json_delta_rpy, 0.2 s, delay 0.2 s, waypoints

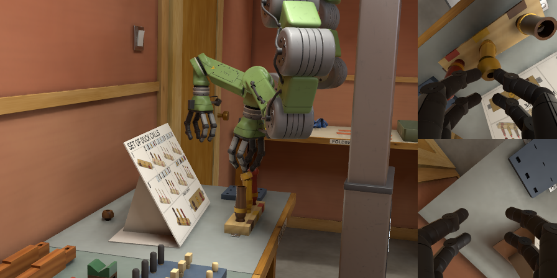R 490 -306 1019, 0 0 -100, -87 50 0, 46, tips 18 -31 147, 18 31 147, -18 31 146, -18 -31 147. L 245 -47 986, 15 -8 -99, 50 87 1, 14, tips 19 14 147, 18 -15 147, -18 -15 147, -18 15 147. Base. Camera -178 1417 1301, 34 -93 -15, -94 -35 3

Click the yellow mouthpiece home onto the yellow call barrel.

{"right": {"position": {"x": 0.6, "y": 0.1, "z": -0.2}, "rotation": {"roll": -0.1, "pitch": 0.1, "yaw": 0.0}, "grip": 0.38, "thumb": {"thumb_x": 0.0, "thumb_y": -0.5, "thumb_z": 0.0}, "index": {"index_x": 0.0, "index_y": 0.8, "index_z": 0.0}, "middle": {"middle_x": 0.0, "middle_y": -0.1, "middle_z": 0.3}, "ring": {"ring_x": 0.0, "ring_y": -0.1, "ring_z": -0.1}}, "left": {"grip": 0.00, "thumb": {"thumb_x": 0.0, "thumb_y": -9.5, "thumb_z": 0.0}, "index": {"index_x": 0.0, "index_y": 9.4, "index_z": 0.1}, "middle": {"middle_x": 0.0, "middle_y": 9.4, "middle_z": 0.0}, "ring": {"ring_x": 0.0, "ring_y": -9.4, "ring_z": 0.1}}, "base": {"forward": -0.4, "left": -0.2, "turn_left": 0.0}}
